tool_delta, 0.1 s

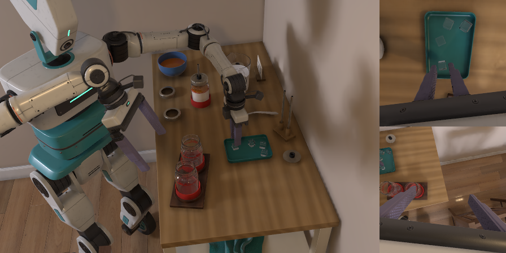R -162 790 788, 41 90 -11, -26 0 -97, 128. L 87 1109 1128, 0 100 0, 26 0 -96, 29. Base. Camera 1163, -5 67 74, 100 8 0

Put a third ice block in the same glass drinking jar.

R500500500 L498499522500500500500 B500500500
